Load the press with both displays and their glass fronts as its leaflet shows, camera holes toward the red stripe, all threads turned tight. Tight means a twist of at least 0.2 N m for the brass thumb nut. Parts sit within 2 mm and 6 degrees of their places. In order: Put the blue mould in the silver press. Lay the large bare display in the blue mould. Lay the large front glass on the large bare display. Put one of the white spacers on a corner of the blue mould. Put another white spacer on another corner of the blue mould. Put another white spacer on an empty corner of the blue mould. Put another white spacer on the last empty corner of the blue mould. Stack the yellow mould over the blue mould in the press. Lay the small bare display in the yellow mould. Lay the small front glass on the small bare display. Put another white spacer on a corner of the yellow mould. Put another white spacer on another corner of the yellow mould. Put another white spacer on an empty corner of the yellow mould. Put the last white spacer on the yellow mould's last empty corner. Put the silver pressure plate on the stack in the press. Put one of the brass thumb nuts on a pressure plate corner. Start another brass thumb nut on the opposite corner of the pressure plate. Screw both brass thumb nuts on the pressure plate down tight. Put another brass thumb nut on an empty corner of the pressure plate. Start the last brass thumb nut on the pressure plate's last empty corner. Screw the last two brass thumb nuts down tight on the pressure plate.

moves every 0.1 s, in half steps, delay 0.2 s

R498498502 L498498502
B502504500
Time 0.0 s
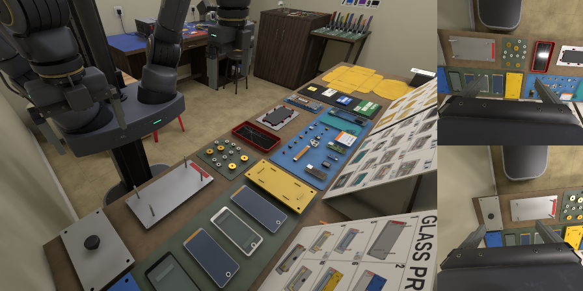C541 R436570336500600500572500569110e367486364 L508559382500600500572500569110e481488455

B507515500
B514529500
B520542500
B524550500
B526552500
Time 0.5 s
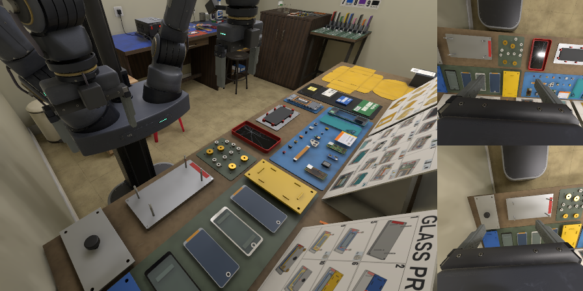C541 R444570338500600500572500569110e373486366 L516558385500600500572500569110e487488457

B524549500
B520541500
B514529500
B507514500
hold
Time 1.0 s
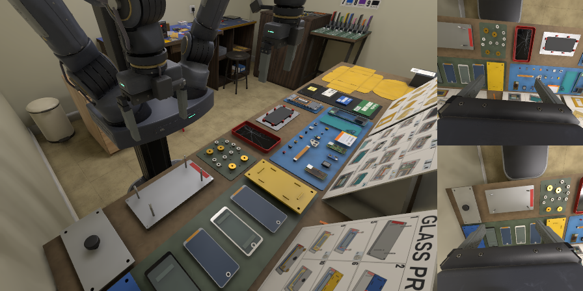C541 R471570347500600500572500569110e402486376 L543559394500600500572500569110e515487466

hold
R498500500
hold
hold
hold
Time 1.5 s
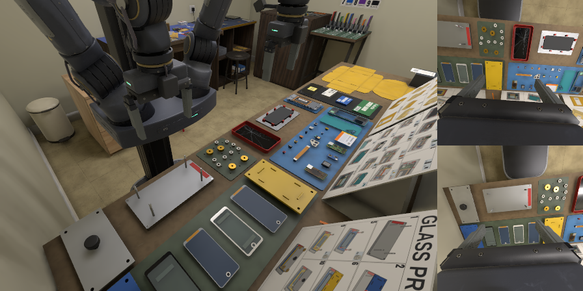C541 R471570347500600500572500569110e403486376 L543558394500600500572500569110e516488466

hold
R497504492500500500497 L499506510500500500460
R496510480 L502514522500500500460
R492522463 L507530542500500500460
R490532445 L507544562
R485544421 L509562583500500500460
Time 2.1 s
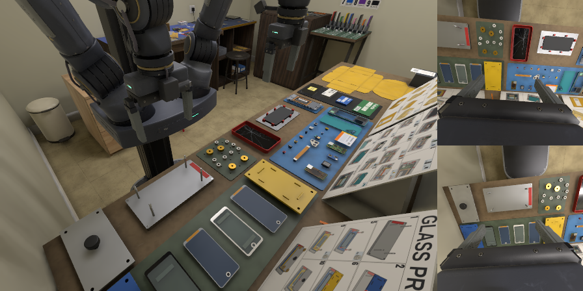C541 R471571345500600500572500569110e404487375 L544560395500600500572500569110e516487468

R483552401 L513572599500500500460
R480560392 L516580609500500500462
R479566384 L515584615
R479566382498498498500 L514578607
R478566380 L511570597
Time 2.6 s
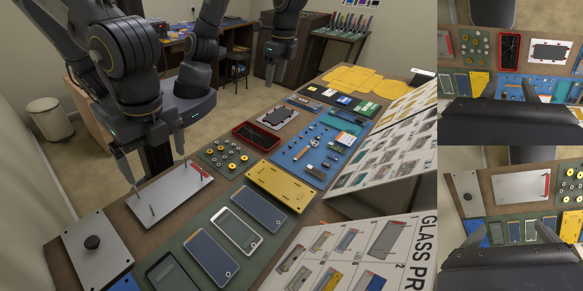C541 R467585321500600501572500569107e412493362 L548579419500600500572500569037e513486483

R478566378 L509556578
R481566383 L506540556
R479570386 L504526538
R482570395 L502514522
R484570409498498500500
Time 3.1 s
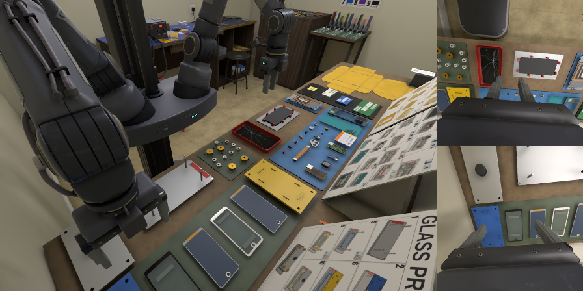C541 R461602290500600501572499570107e419510343 L551594440500600500572500569035e512486487

R488566431 L500500504500502500500
R493558453
R497546470
R498530486
R498516496
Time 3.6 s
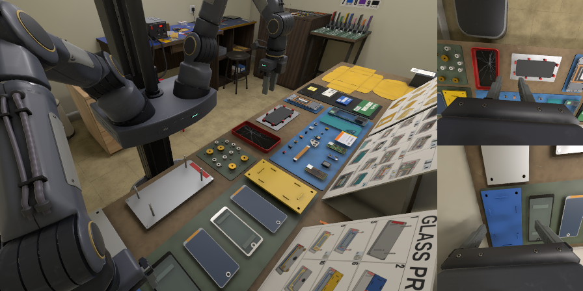C541 R458618272500600501571500570107e422525333 L551595441500600500573500568035e512486488

R500506502
hold
hold
hold
hold
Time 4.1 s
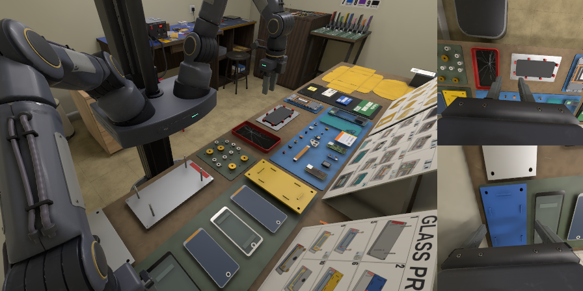C541 R458623270500600500571500570107e423529331 L551595441500600500573500568035e512486488

hold
hold
R498496502 L498498504
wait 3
R492522499500502500500
R483542496
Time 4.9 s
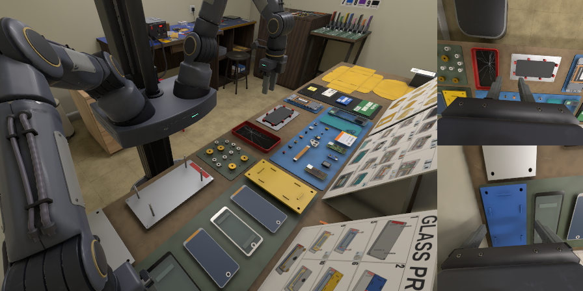C541 R458623270500600500571500570107e423529332 L551595442500600500573500568035e512486488

R483546496 L498500500
R492532499
R498518502
hold
hold
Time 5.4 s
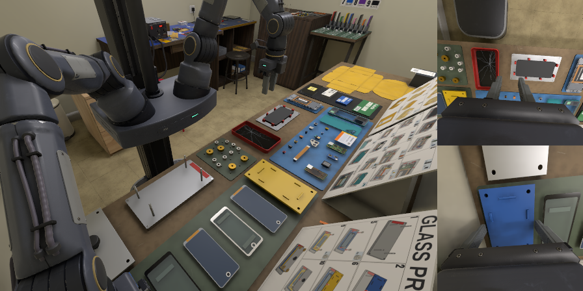C541 R455632269500600500572500570107e423534329 L551595441500600500573500568035e512486488

R500496502500500500487
hold
hold
hold
hold
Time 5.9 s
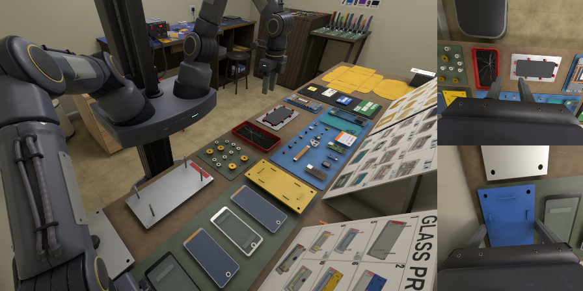C541 R455632269500600500572500570104e423534329 L551595441500600500573500568035e512486488

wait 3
R500488502
R500476502
R499456510500494500500
R501440524500486500500
R501430546500474500500
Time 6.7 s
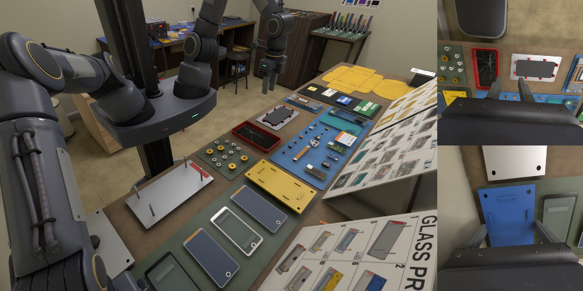C541 R456629269500600500572500570104e423533330 L551595441500600500573500568035e512486488

R504434568500462500500
R504448592500448500500e465426542
R506466610500438500500
R506482626500430500500
R509494630502428500500
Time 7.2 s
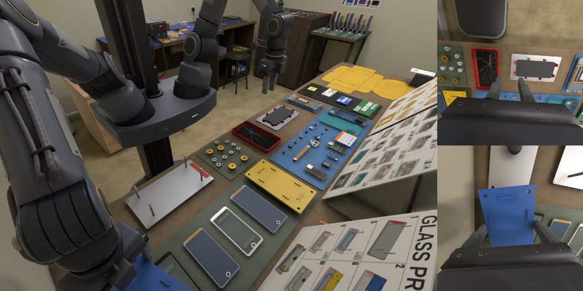C541 R457615286500600500545500589104e418517338 L551595441500600500573500568035e512486488

R509500634502424500500
R509500632502424500500
R507502630500426500500
R507502628500428500500
R507500614502436500500
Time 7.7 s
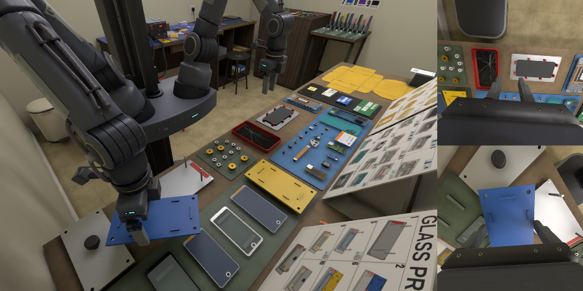C541 R459614319500600500480500598104e411503349 L551595441500600500573500568035e512486488

R505500600502442500500
R505500578502454500500
R503500558500468500500
R502500536500482500500
R500500520500490500500
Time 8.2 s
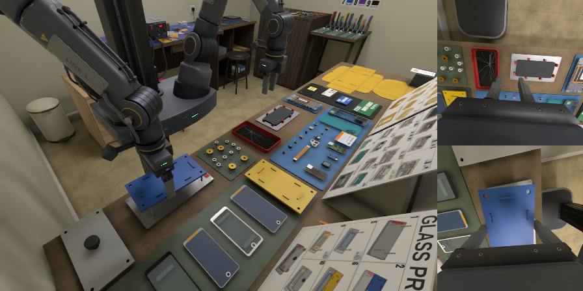C541 R461614344500600500435500576104e410498355 L551595441500600500573500568035e512486488

hold
R498500502
hold
hold
hold
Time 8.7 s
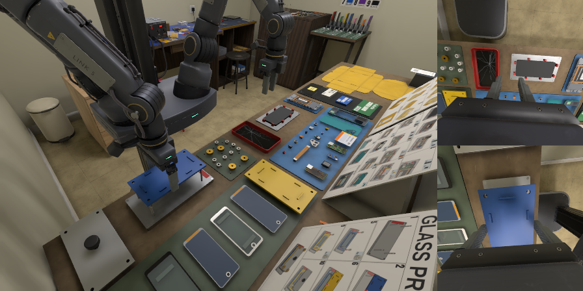C541 R461615347500600500430500572104e411497356 L551595441500600500573500568035e512486488

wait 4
R498502500
R500506500
R500512500
R500514500
R498510500500500498500
hold
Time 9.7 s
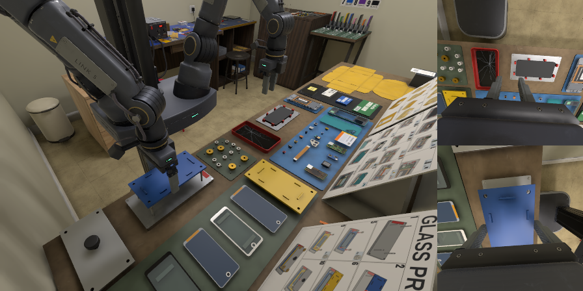C541 R462617347500600500430500572104e412498355 L551595441500600500573500568035e512486488

hold
hold
R498518502
R498540502
R500552502
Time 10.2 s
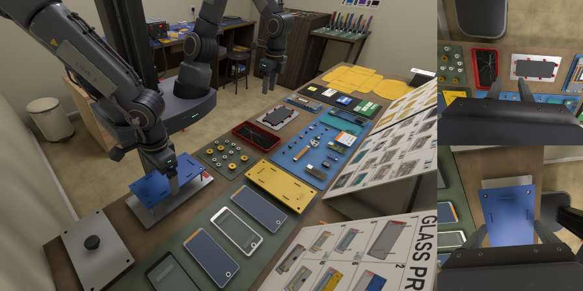C541 R461618347500600500430500572104e412499354 L551595441500600500573500568035e512486488

R498552502
R498540502
R498526502
R498510502
hold
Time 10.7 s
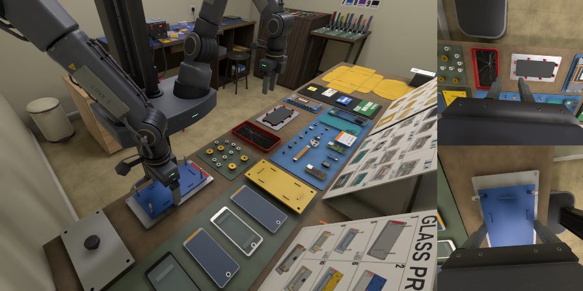C541 R462630347500600500430500572104e420504349 L551595441500600500573500568035e512486488

hold
R498500500500500500510
hold
hold
hold
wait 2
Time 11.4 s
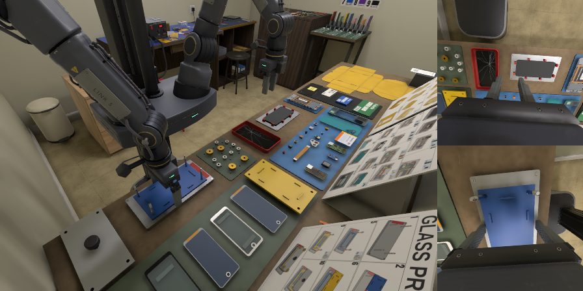C541 R461631347500600500430500572110e421505348 L551595441500600500573500568035e512486488

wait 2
R500488502
R502474502
R510458499500508500500
R522446498500516500473
R544438495500530500500
R562440493500542500500
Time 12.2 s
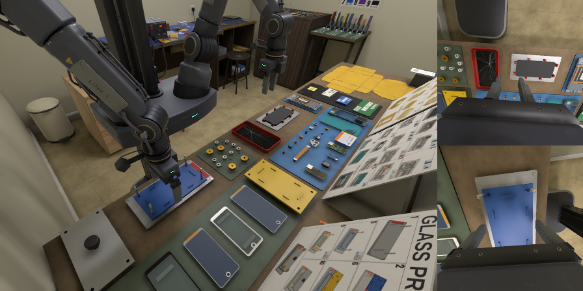C541 R463625347500600500433500574110e418503350 L551595441500600500573500568035e512486488

R583452489500558500500e533500504
R595468487500568500500
R607482486500574500500
R613492487500576500500
R613498487500578500500
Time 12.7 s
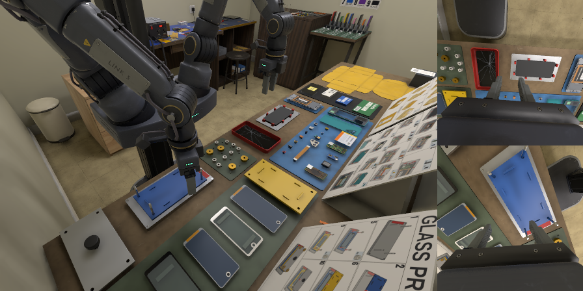C541 R485613343500600500480500598083e428502353 L551595441500600500573500568035e512486488

R611500485500578498500
R607506484500576498500
R601514486500572498500
R591524488498564500500
R571530490498550500500
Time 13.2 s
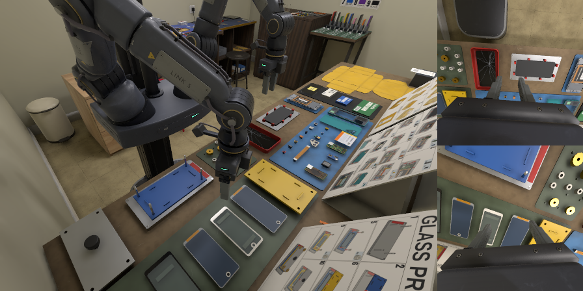C541 R511614340500600501541499591083e446509354 L551595441500600500573500568035e512486488

R551534492500536498500
R532532494500524498500
R516526498500512498500
R506516499
R500508500500502498500
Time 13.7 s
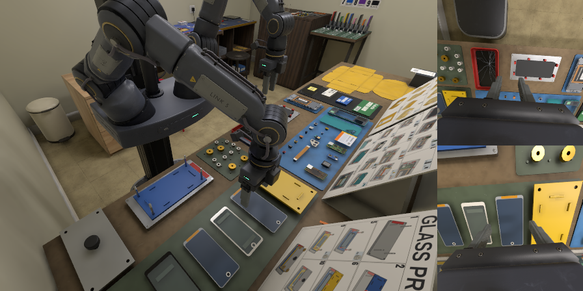C541 R527622338500600500571500571083e463522357 L551595442500600500573500568035e512486488

hold
hold
hold
R494520501496500502500
R492540503494500503500
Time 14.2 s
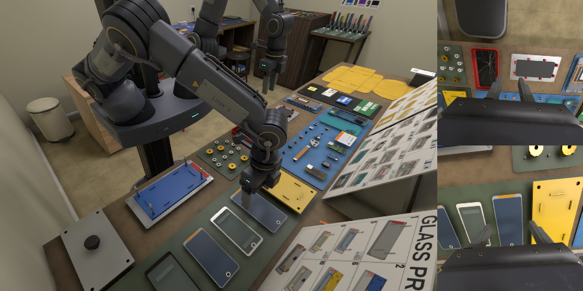C541 R527624337500600500572499570083e463523357 L551595442500600500573500568035e512486488

R492546503
R496532500
R498516500
R498504500
hold
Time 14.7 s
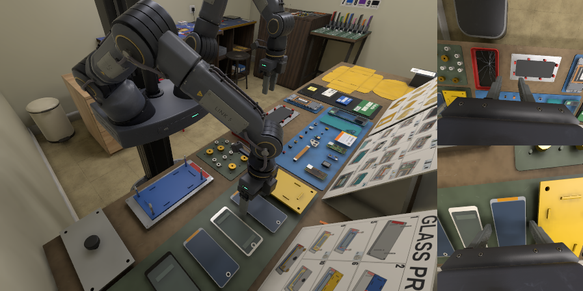C541 R526632338499600498572502570083e466526357 L551595442500600500573500568035e512486488

R498498500500500500482
hold
hold
hold
hold
hold
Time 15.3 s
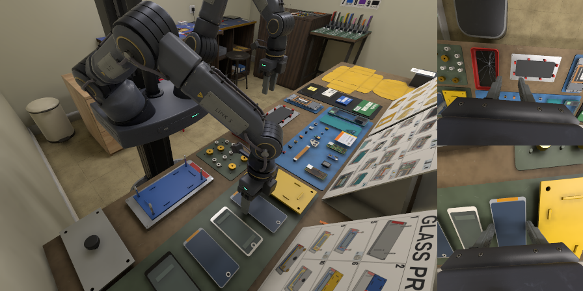C541 R526632338499600498572502570069e466527357 L551595442500600500573500568035e512486488

R498498500500500500495
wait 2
R498488500
R498474500
R498452500502500498500
R498436502504500498500
R494420503504496498500
R486416504502490500500
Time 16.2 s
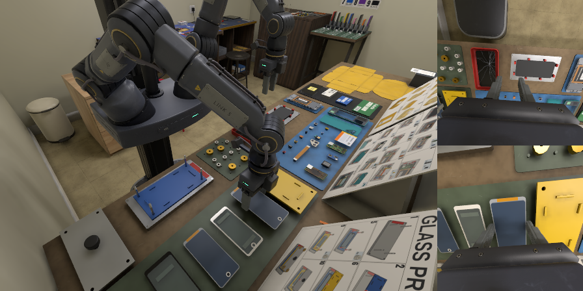C541 R526626338500600499572501570069e465524357 L551595442500600500573500568035e512486488

R468426506500480500500
R453442507500470500500
R433464510500456500500
R417480511500444502500e429464482
R401492513500432502500e419466481
